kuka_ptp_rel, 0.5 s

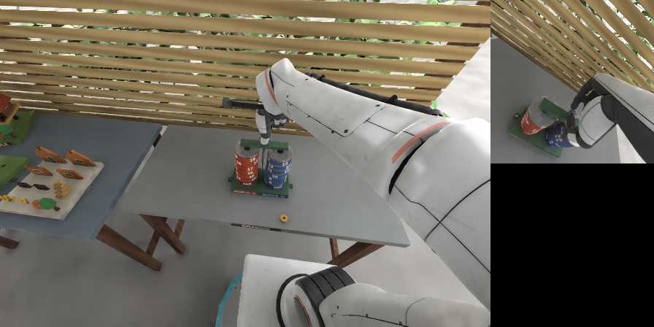R joints -24 -17 122 -34 49 23, 507 162 283, 0 0 -100, 100 0 0, 8, tips 24 46 155, 25 85 157, 9 64 89, -14 62 79, -31 59 72. Torso joints 475. Base. Camera 16 166 736, 63 8 -77, 12 -99 0

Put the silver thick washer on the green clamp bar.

PTP_REL {A1 0.30, A2 0.35, A3 0.84, A4 0.14, A5 -1.43, A6 0.66}
GRIP(0.0)
